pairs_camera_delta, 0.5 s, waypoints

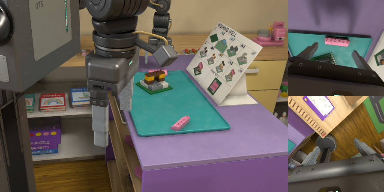R -50 40 556, -5 89 45, -26 42 -87, 110. L 71 -175 1649, -6 90 44, 100 2 8, 110. Base. Camera 1437, 5 -89 -45

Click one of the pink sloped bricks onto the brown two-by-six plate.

R: position x=+0 y=+1 z=+0 rotation rx=+0.0 ry=+0.0 rz=+0.1 | L: position x=+0 y=+18 z=+22 rotation rx=+0.8 ry=-5.0 rz=-2.7 | base forward=+0 left=+0 turn_left=+0.0
